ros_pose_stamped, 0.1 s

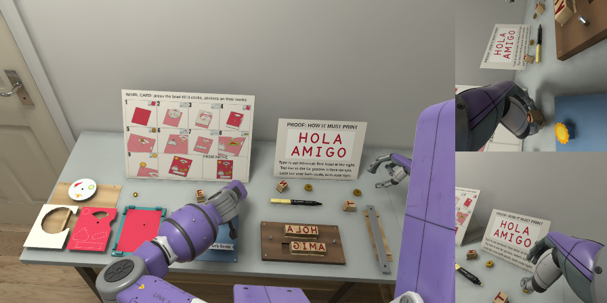R 603 -210 132, 6 49 -87, 98 14 14, 36, tips 15 21 125, 24 72 125, 6 72 125, -10 41 66. L 558 249 28, 39 38 -84, -69 72 0, 21, tips 16 -29 124, 23 -65 125, 6 -64 125, -10 -40 64. Base. Camera -17 260 894, 67 -1 -74, 4 -100 5
right_pose: {position: {x: 0.6033, y: -0.2097, z: 0.1318}, orientation: {x: -0.622, y: -0.741, z: -0.211, w: 0.139}}
right_gripper: {position: 0.0363}
right_thumb: {thumb_x: 0.0153, thumb_y: 0.0209, thumb_z: 0.1246}
right_index: {index_x: 0.0237, index_y: 0.0724, index_z: 0.1252}
right_middle: {middle_x: 0.0062, middle_y: 0.0720, middle_z: 0.1253}
right_ring: {ring_x: -0.0100, ring_y: 0.0408, ring_z: 0.0657}
left_pose: {position: {x: 0.5576, y: 0.2491, z: 0.0284}, orientation: {x: -0.357, y: 0.890, z: 0.105, w: 0.264}}
left_gripper: {position: 0.0208}
left_thumb: {thumb_x: 0.0155, thumb_y: -0.0289, thumb_z: 0.1237}
left_index: {index_x: 0.0234, index_y: -0.0652, index_z: 0.1250}
left_middle: {middle_x: 0.0064, middle_y: -0.0643, middle_z: 0.1246}
left_ring: {ring_x: -0.0100, ring_y: -0.0401, ring_z: 0.0635}
base: {forward: 0.0000, left: 0.0000, turn_left: 0.000}

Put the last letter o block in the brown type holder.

right_pose: {position: {x: 0.6032, y: -0.2100, z: 0.1321}, orientation: {x: -0.622, y: -0.741, z: -0.211, w: 0.139}}
right_gripper: {position: 0.0364}
right_thumb: {thumb_x: 0.0154, thumb_y: 0.0202, thumb_z: 0.1246}
right_middle: {middle_x: 0.0062, middle_y: 0.0719, middle_z: 0.1252}
right_ring: {ring_x: -0.0100, ring_y: 0.0408, ring_z: 0.0658}
left_pose: {position: {x: 0.5570, y: 0.2483, z: 0.0414}, orientation: {x: -0.353, y: 0.892, z: 0.104, w: 0.264}}
left_gripper: {position: 0.0058}
left_thumb: {thumb_x: 0.0174, thumb_y: -0.0483, thumb_z: 0.1169}
left_index: {index_x: 0.0224, index_y: -0.0542, index_z: 0.1220}
left_middle: {middle_x: 0.0060, middle_y: -0.0537, middle_z: 0.1211}
left_ring: {ring_x: -0.0100, ring_y: -0.0401, ring_z: 0.0605}
